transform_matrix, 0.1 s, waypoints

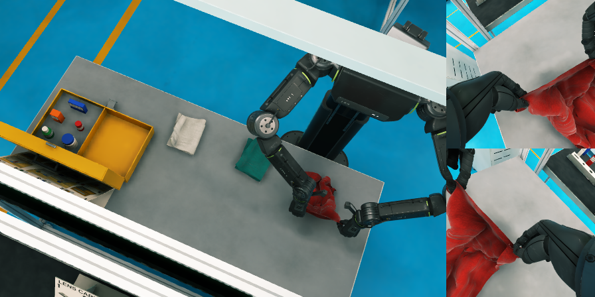R 461 -38 151, -44 6 -90, 89 17 -42, 0, tips 15 38 102, 19 46 106, 3 42 103, -8 36 47, -18 35 43. L 459 133 151, -41 -21 -88, -90 -1 43, 0, tips 13 -36 105, 23 -41 105, 5 -42 107, -9 -36 47, -18 -35 43. Base. Camera 1040 -245 1894, -36 -10 -93, -41 91 6
right matrix: -0.127 0.890 -0.438 0.461 0.984 0.169 0.057 -0.038 0.124 -0.424 -0.897 0.151; gripper: 0.000; thumb: 0.015 0.038 0.102; index: 0.019 0.046 0.106; middle: 0.003 0.042 0.103; ring: -0.008 0.036 0.047; little: -0.018 0.035 0.043
left matrix: 0.101 -0.905 -0.414 0.459 -0.977 -0.011 -0.213 0.133 0.188 0.426 -0.885 0.151; gripper: 0.000; thumb: 0.013 -0.036 0.105; index: 0.023 -0.041 0.105; middle: 0.005 -0.042 0.107; ring: -0.009 -0.036 0.047; little: -0.018 -0.035 0.043
base: 0.000 0.000 0.000

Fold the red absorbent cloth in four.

right matrix: -0.119 0.889 -0.442 0.476 0.985 0.163 0.063 -0.038 0.128 -0.428 -0.895 0.135; thumb: 0.016 0.056 0.092; index: 0.017 0.033 0.100; middle: 0.004 0.034 0.098; ring: -0.009 0.035 0.047
left matrix: 0.100 -0.901 -0.422 0.474 -0.977 -0.009 -0.212 0.133 0.187 0.434 -0.881 0.135; gripper: 0.001; thumb: 0.015 -0.060 0.094; index: 0.017 -0.031 0.100; middle: 0.004 -0.028 0.099; ring: -0.009 -0.036 0.046
base: -0.001 0.000 0.000
